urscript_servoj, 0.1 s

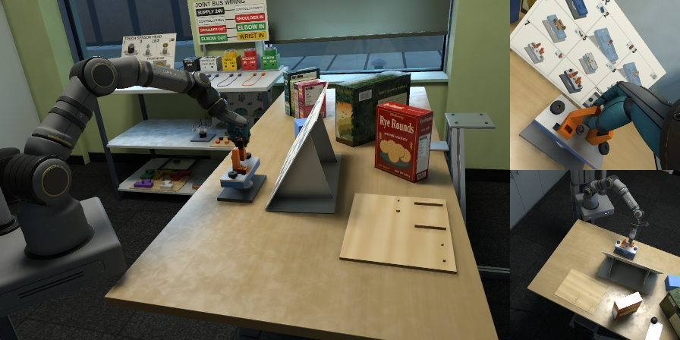R joints -35 43 -17 71 -28 56 84, 603 136 146, 2 0 -100, 69 -72 1, 5, tips 13 28 104, 14 52 106, 5 38 53. Torso joints 469. Base. Camera 109 -929 586, 41 81 -41, 87 -48 -9
servoj([-0.6040, 0.7558, -0.2989, 1.2328, -0.4940, 0.9732, 1.4600])
rq_move(240)
set_thumb([0.013, 0.028, 0.104])
set_index([0.014, 0.052, 0.106])
set_middle([0.005, 0.038, 0.053])
set_torso([0.469])
set_base([0.000, 0.000, 0.0000])

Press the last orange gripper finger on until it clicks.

servoj([-0.6022, 0.7557, -0.2996, 1.2371, -0.4942, 0.9692, 1.4593])
rq_move(255)
set_thumb([0.015, 0.043, 0.099])
set_index([0.016, 0.034, 0.098])
set_base([0.000, 0.000, -0.0001])
